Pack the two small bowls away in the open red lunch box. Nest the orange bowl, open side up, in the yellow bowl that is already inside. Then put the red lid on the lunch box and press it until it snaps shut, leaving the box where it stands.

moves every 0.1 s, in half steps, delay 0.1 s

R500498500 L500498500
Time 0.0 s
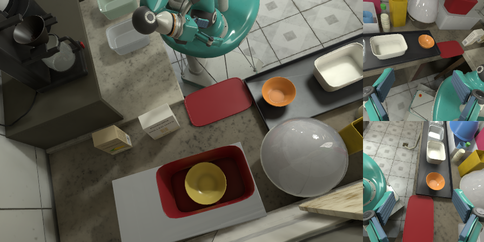C568 R494667380577561519540476411096e479630435 L592666463480555419403475508096e545635552

R500492500 L500492500
R500478500e500482500 L500478500e500482500
R498462500e500464500 L500462500e500464500
R498454500e500454500 L498454500e500454500
R498460500e500456500 L498460500e500456500
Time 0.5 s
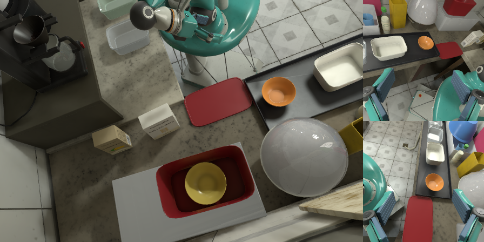C568 R494660380577561519540476411096e479624435 L592660463480555419403475508096e545629552

R500472500e500468500 L500472500e500468500
hold
hold
hold
hold
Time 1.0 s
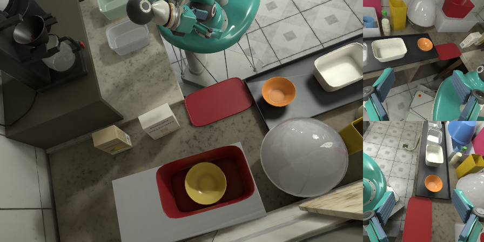C568 R494657380577561519540477411096e479620435 L593656463480555419403475508096e545624552

R516520495498504500460
R536546489496510500460
R553568484496514500460
R561580480494516502460
R563586480494518502466
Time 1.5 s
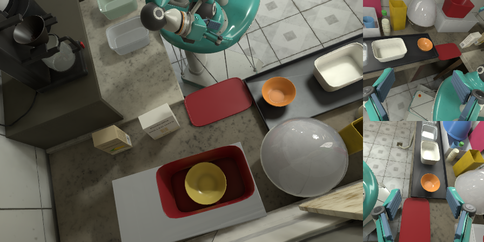C568 R505670377578561510532474409065e476620440 L593656463480555419403475508096e545625552

R563584480492520500500
R565584480492520500500
R565586480494520502500
R567586480494520504500
R569584482494520504500
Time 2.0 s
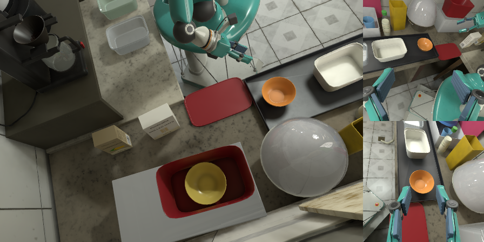C568 R522694372578562494517469406045e469621437 L593656463480555419403475508096e545625552

R573580482494522508500
R575576480494522512500
R575574484495522518500
R572576492499524522500
R566572506499524528500
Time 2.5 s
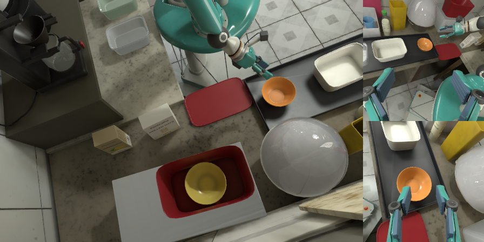C568 R540713368569570479504467406045e466623424 L592656463480555419403475508096e545625552

R555564520499522532500
R547554534499522532500
R539546543497524530500
R524540555499522530500
R510534564501520530500
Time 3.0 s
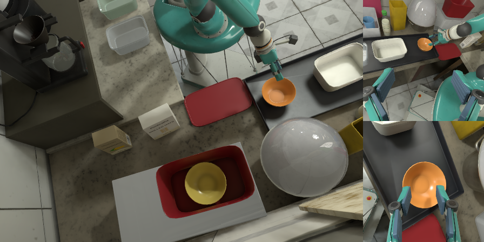C568 R553729376540585466494466406045e480626408 L593656463480555419403475508096e545625552

R500524558501516524500
R494514546501510518500
R493504526502506510500
hold
hold
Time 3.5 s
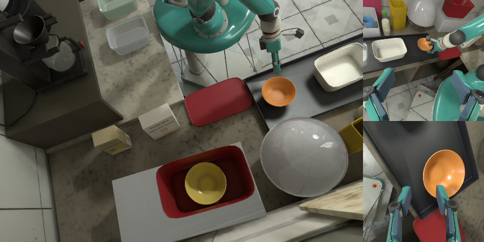C568 R553734387521591464489465407045e493627407 L593656463480555419403475508096e545625552

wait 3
R500496500
hold
R500496500
hold
hold
R504520490
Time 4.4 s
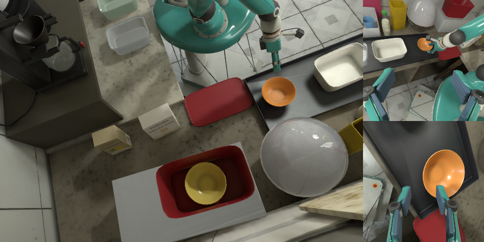C568 R553734387522591464489466407045e492627407 L593656463480555419403475508096e545625552

R509544480
R511558476
R511556476
R509548480
R506536486
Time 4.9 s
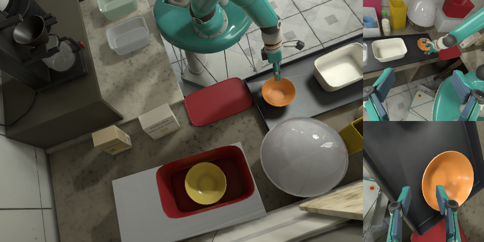C568 R556748381521591464489466407045e504634399 L593656463480555419403475508096e545625552

R504518492
hold
R500498500
hold
R498498500500500500460
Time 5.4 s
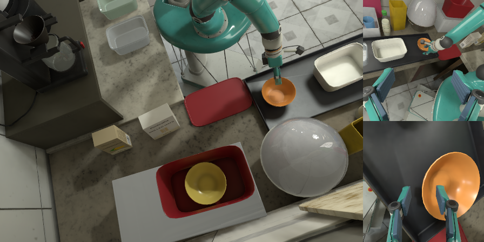C568 R557751380522591464489466407045e507636398 L593656463480555419403475508096e545625552

R498496500500500500460
R500496500500500500460
R500496500500500500460
R500498500500500500466
hold
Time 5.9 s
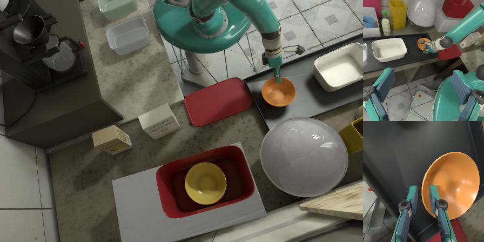C568 R557750380522591464489466407007e507636398 L593656463480555419403475508096e545625552

hold
hold
R498492500
R496468500
R492442500500502500500
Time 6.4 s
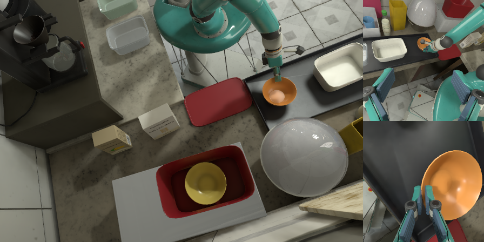C568 R556750380521591464489466407005e506636398 L593656463480555419403475508096e545625552

R472424495498508500500
R452418488496514502500
R433424482494520504500
R421430477494524506500
R415434473492526506500
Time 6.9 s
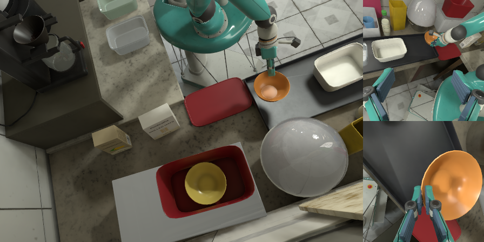C568 R545731377516590459479463409004e488627407 L593656463480555419403475508096e545625552

R415436469492526506500
R413438465492526504500
R413440463490526504500
R415438459488526504500
R421438453488526504500
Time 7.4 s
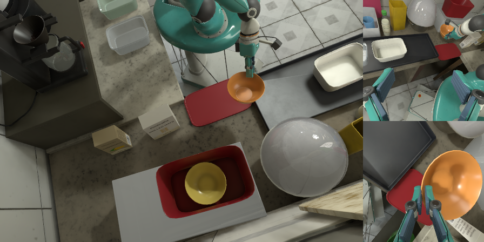C568 R523715369503587451460456419004e466624418 L593656463480555419403475508096e545625551

R430436442488526504500
R440434432488526504500
R454432424488524502500
R465432419488520502500
R473434413488516502500
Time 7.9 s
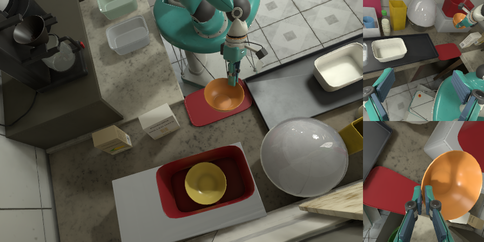C568 R506696350489582443444448436004e460624426 L593656463480555419403475508096e545625552

R477436409490514500500
R481438407490514498500
R481440407490512498500
R481442407492512498500
R481444405494510496500
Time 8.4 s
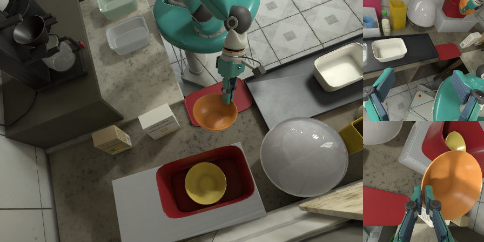C568 R501681326484578440436446446004e468624419 L593656463480555419403475508096e545625552

R481452401496510496500
R481462399496510494500
R481474395500508494500
R481484395502508492500
R481498395504506490500
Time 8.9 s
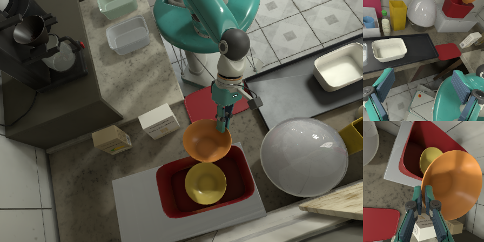C568 R496672299484580442428451451004e478631400 L593656463480554419403475508096e545625552

R481508401504506490500
R485512421502504492500
R488510446500504496500
R493504472
hold
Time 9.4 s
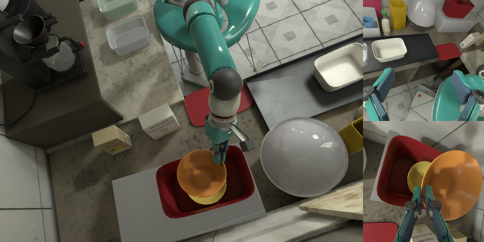C568 R493675281487583445423457453004e485645381 L593656463480555419403475508096e545625552

hold
hold
hold
R500518496504504494500
R500540492510508490500
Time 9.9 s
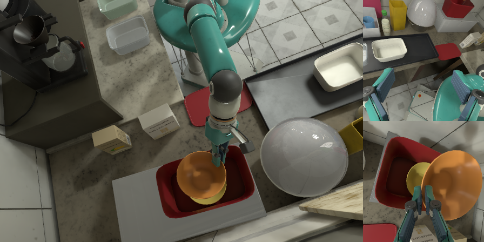C568 R493676281488583446422458453004e485646381 L593656463480555419403475508096e545624552

R498558490514508492500
R498564492512504496500
R500568494512500498500
R498566496512500498500
R498558494510500500500
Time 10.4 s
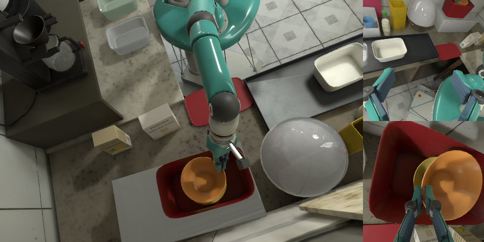C568 R493692279490589456419467452004e486652375 L593656463480555419403475508096e545625552

R498550494508500500500
R500540498506500500500
R500528500506500500500
R500514500
hold
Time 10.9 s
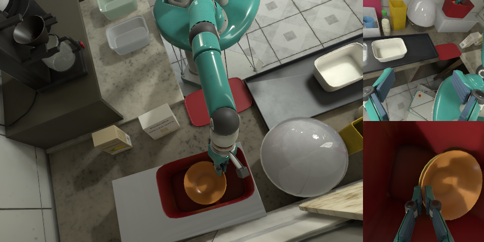C568 R493704278490592462419470449004e487658371 L593656463480555419403475508096e545625552

hold
R500498500500500500518
hold
hold
hold
hold
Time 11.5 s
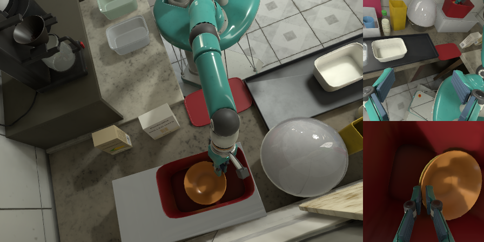C568 R493704278490592462419470449018e487659370 L593656463480555419403475508096e545625552

hold
R498494500
R498468502494500500500
R500440506490500500500
R500416510486500500500
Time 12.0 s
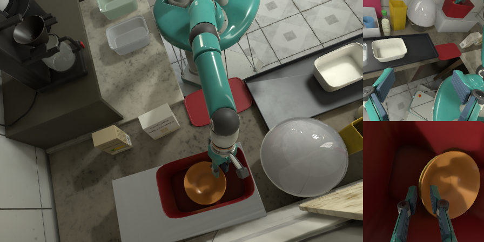C568 R493702278490592461419470450024e487658371 L593656463480555419403475508096e545625552

R500412510486500500500
R498422506488500500500
R500440504490500500500
R500466502
R498486502
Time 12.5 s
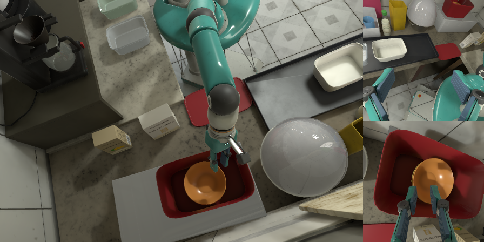C568 R493681280490586450419464454024e486649377 L593656463480555419403475508096e545625552

hold
hold
hold
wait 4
R489490528496492504521
R480484553494484508500
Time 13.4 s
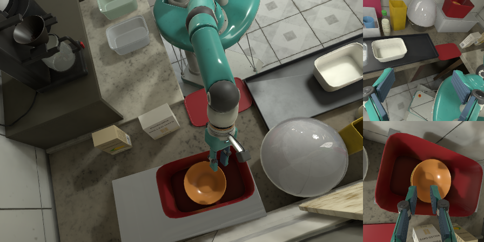C568 R493681280490586450419464454024e486649377 L593656463480555419403475508096e545625552

R473488577494478510500
R473502583494474510500 L498496504
R473520585492472514500
R477538591489470516500
R481552597489470518500
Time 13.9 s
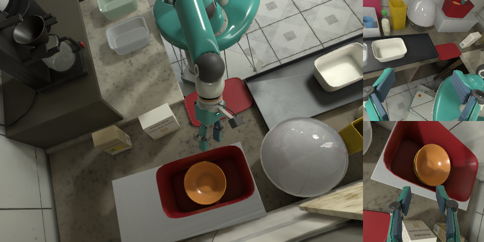C568 R486681298493581442434453442045e474630402 L593656463480555419403475508096e545624551

R485562596491472518500
R489574586492474514500
R492584574492472510500
R492578560494472508500
R493554540498478502500
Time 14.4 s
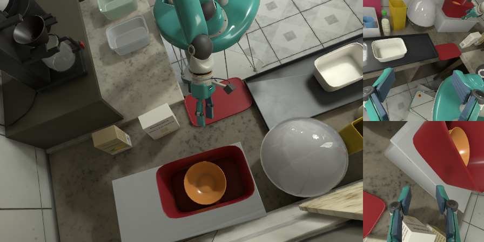C568 R482701323500573432460438433045e469622425 L593656463480555419403475508096e545625552

R493534522500484500500
R492524512498488500500
R492524512498490500500
R491524516498490498500
R491526518500488498500
